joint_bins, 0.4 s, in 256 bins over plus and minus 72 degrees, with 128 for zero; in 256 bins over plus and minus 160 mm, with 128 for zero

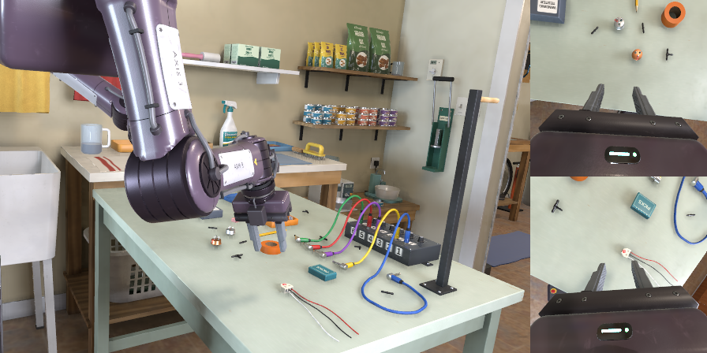R joints 7 16 -43 96 -15 -72 19, 442 -19 109, 34 8 -94, 64 -75 17, 46. L joints -24 66 -25 119 -18 -46 84, 348 304 113, 42 5 -91, 8 -100 -2, 52. Torso joints 916. Base. Camera -64 -783 448, 52 83 -20, 85 -51 8

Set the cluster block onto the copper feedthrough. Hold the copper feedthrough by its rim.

133 113 164 108 67 133 102 107 142 106 101 113 191 132 80 120 128 128 128 128
